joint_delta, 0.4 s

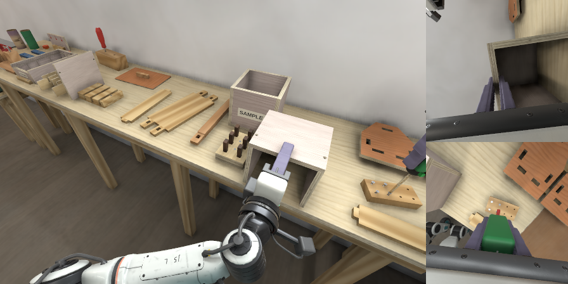R joints 124 70 -122 88 101 -90 15, 453 -465 156, 1 0 -100, 0 -100 0, 42. L joints 34 4 -77 103 -45 -57 -18, 491 -173 151, 87 -49 0, 0 0 -100, 12. Torso joints 372. Base. Head 0 43. Camera 152 1 496, 73 0 -68, 0 -100 0

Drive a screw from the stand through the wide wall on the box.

R495501499501498506500490 L500500500499512497494488 B500500500 E501500
